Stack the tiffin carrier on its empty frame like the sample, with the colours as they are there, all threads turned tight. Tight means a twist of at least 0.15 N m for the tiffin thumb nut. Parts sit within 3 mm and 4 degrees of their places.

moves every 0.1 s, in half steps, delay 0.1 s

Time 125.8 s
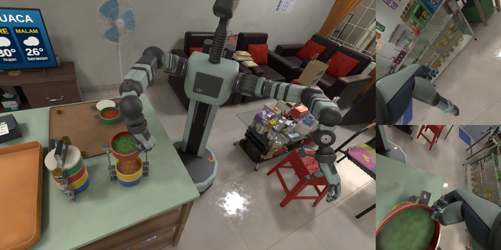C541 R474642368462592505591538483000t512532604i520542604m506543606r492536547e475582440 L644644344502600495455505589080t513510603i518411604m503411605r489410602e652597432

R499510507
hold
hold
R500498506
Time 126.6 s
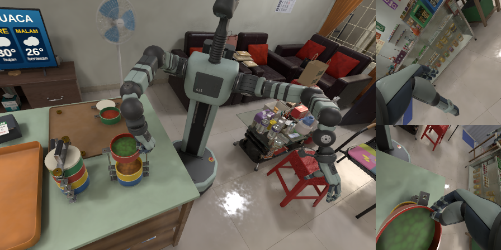C541 R474644369461592504591539485000t512532604i519541604m506543606r492536547e475582440 L644644344502600495455505589080t513510603i518411604m503411605r489410602e652597432

R500498503499500501500
R500498503496502501500
R499498504494506500500
R499496504494510500500
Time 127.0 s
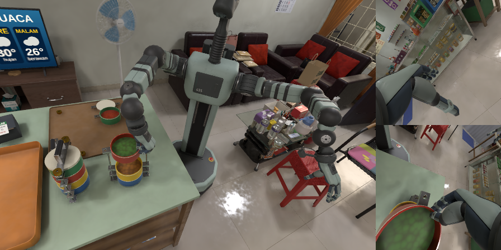C541 R474645368461592503591539484000t512532604i519542604m506543606r492536547e476581440 L644644344502600495455505589080t513510603i518411604m503411605r489410602e652597432

R500496503492512500500
R500498503490512501500
R500498503491512503500
R500498503493510501500
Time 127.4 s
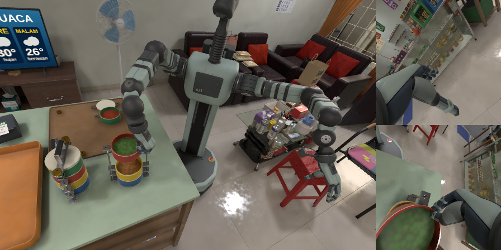C541 R474645368462592501589537474000t512532604i519542604m506543606r492536547e477577442 L644644344502600495455505589080t513510603i518411604m503411605r489410602e652597432

R500498503494506500500
R499498504497504500500
Rt501521490m498486491
hold
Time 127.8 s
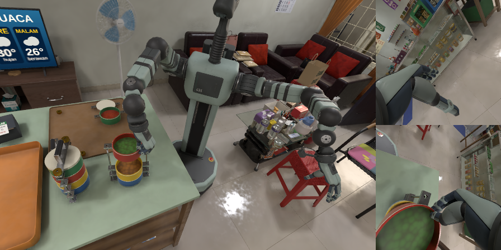C541 R474645368462592499588536468000t512532604i519542604m506543606r492536547e478575444 L644644344502600495455505589080t513510603i518411604m503411605r489410602e652597432

hold
R500500503
R500502503500500503500
R501502501
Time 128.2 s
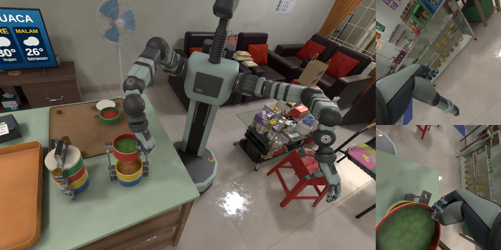C541 R474645368462592499588536468000t512532604i519542605m505542605r492536547e478575444 L644644344502600495455505589080t513510603i518411604m503411605r489410602e652597432

R501502501499500504500
R501502501
R501502501499498504500
R501502501500496503500
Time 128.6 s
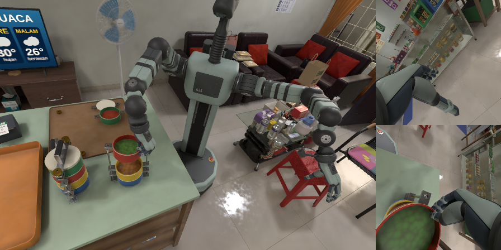C541 R475646368460592498587537468000t512532604i519542605m504542605r492536547e479575443 L644644345502600495455505589080t513510603i518411604m503411605r489410602e652597432

R501502501500494503500
R500502503499494501500
R500502503500496500500
R500500503501498499500
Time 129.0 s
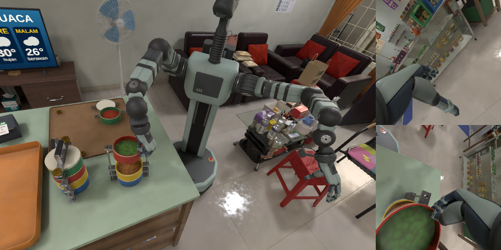C541 R475647368459591496588538471000t512532604i519542604m504542605r492536547e480575443 L644644344502600495455505589080t513510603i518411604m503411605r489410602e652597432

R500502503500498497500
R499504504
R499504504501500499500
R499500504501500499500
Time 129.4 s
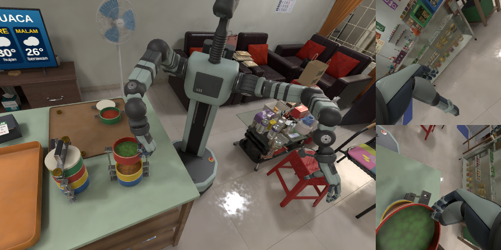C541 R475648367461592496589537472000t512532604i519542604m504542605r492536547e478577442 L644644344502600495455505589080t513510603i518411604m503411605r489410602e652597432

hold
hold
R499498504506498503500
R499500504510494504500
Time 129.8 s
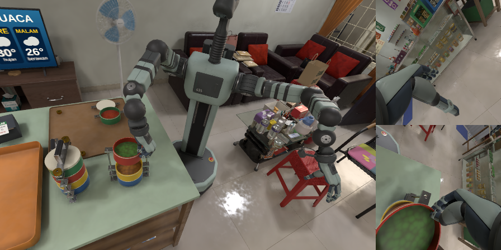C541 R475649367462592496589536473000t512532604i519542605m504542605r492536547e478577442 L644644344502600495455505589080t513510603i518411604m503411605r489410602e652597432

R500500503
R500500503503498500500
R499502504501500499500
R497504506500500497500
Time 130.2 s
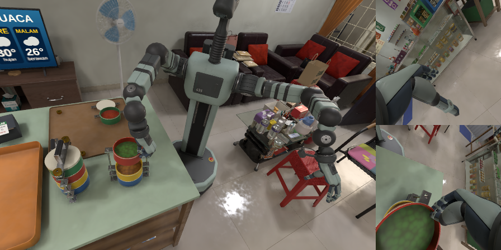C541 R475649367461592500590538477000t512532604i519543605m504542605r492536547e478580441 L644644344502600495455505589080t513510603i518411604m503411605r489410602e652597432

R499506504501500496500
R499506504
R499502504500502500500
hold
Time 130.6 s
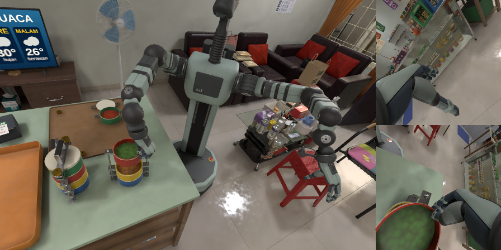C541 R475651368463593501591536477000t512532604i519543605m504542605r492536547e476581440 L644644344502600495455505589080t513510603i518411604m503411605r489410602e652597432

R500496503500500500500
hold
Rt500521490i499494497
hold
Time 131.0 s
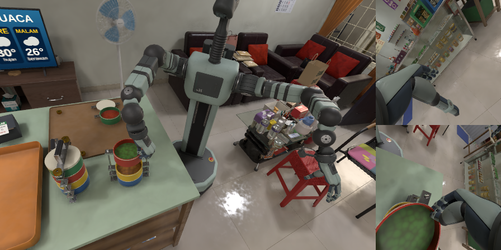C541 R475651368464593501591535477000t512532604i519543605m504542605r492536547e476581440 L644644345502600495455505589080t513510603i518411604m503411605r489410602e652597432

R499498504
R499512504501500501500
R500528503
R500540503503500500500
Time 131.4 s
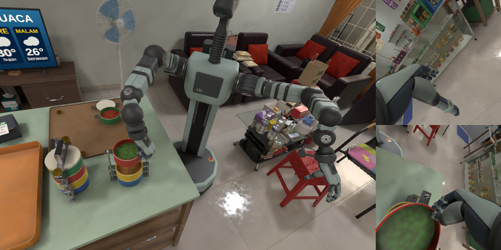C541 R475653368464593501591535477000t512532604i519542604m504542605r492536547e476582440 L644644345502600495455505589080t513510603i518411604m503411605r489410602e652597432

R500544503
R500538503503498500500
R499526504
R499512504
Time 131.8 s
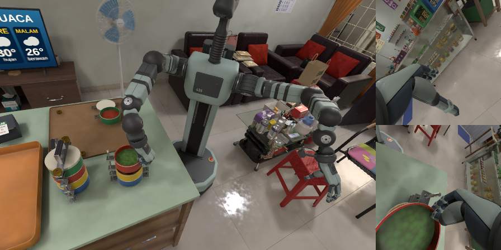C541 R475663367464593503591535479000t512532604i519542604m504542605r492536547e476588437 L644644344502600495455505589080t513510603i518411604m503411605r489410602e652597432

hold
hold
hold
hold
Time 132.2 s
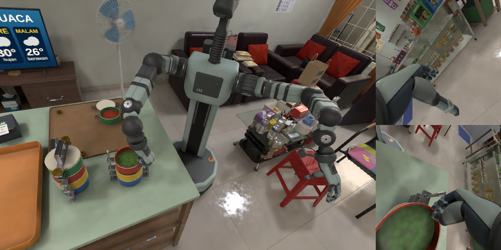C541 R475664367464593503591535479000t512532604i519542604m504542605r492536547e476588437 L644644344502600495455505589080t513510603i518411604m503411605r489410602e652597432

hold
hold
R500496503
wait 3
R500500503
R500502503501498501500
